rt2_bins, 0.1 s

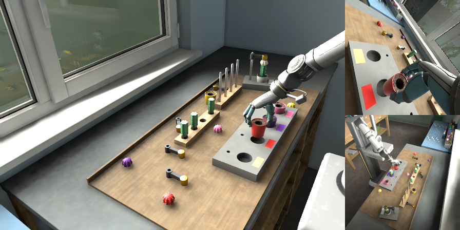R 387 -156 99, 0 0 -100, 88 47 0, 42, tips 13 11 105, 20 66 105, 5 66 105. Base. Camera 149 635 615, 51 -69 -52, -82 -57 -5

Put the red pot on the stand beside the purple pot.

0 128 128 127 128 128 128 168 128 128 128 128 128 128 128 128 128 128 128 128
